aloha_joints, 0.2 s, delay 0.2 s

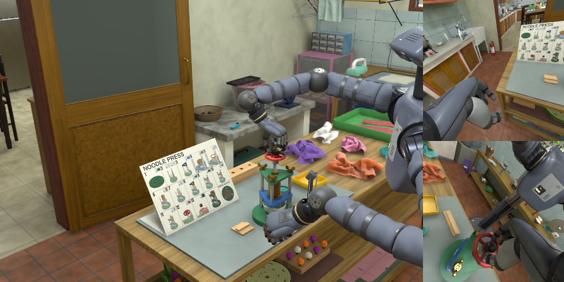R joints 99 24 -105 69 128 -110 -134, 510 -161 303, 0 1 -100, -100 1 0, 18, tips 15 24 124, 15 69 125, 7 44 74, -10 40 66, -22 39 59. L joints -18 73 10 130 58 -52 58, 441 300 235, 7 -42 -91, -99 -17 0, 15, tips 15 -26 124, 15 -68 125, 7 -43 74, -10 -40 66, -22 -39 59. Torso joints 786. Base. Camera 317 1412 978, 25 -89 -37, -97 -26 -3
[-0.321, 1.270, 0.178, 2.276, 1.009, -0.913, 1.016, 0.16, 0.015, -0.026, 0.124, 0.015, -0.068, 0.125, 0.007, -0.043, 0.074, -0.010, -0.040, 0.066, -0.022, -0.039, 0.059, 1.731, 0.421, -1.827, 1.199, 2.238, -1.915, -2.331, 0.18, 0.015, 0.024, 0.124, 0.015, 0.069, 0.125, 0.007, 0.044, 0.074, -0.010, 0.040, 0.066, -0.022, 0.039, 0.059, 0.786, 0.000, 0.000, 0.000]

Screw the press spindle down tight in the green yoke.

[-0.321, 1.269, 0.177, 2.277, 1.008, -0.914, 1.017, 0.16, 0.015, -0.026, 0.124, 0.015, -0.068, 0.125, 0.007, -0.044, 0.074, -0.010, -0.040, 0.066, -0.021, -0.039, 0.059, 1.733, 0.423, -1.828, 1.202, 2.237, -1.912, -2.328, 0.12, 0.015, 0.027, 0.124, 0.015, 0.064, 0.125, 0.007, 0.044, 0.074, -0.010, 0.040, 0.066, -0.021, 0.039, 0.059, 0.786, 0.000, 0.000, 0.000]
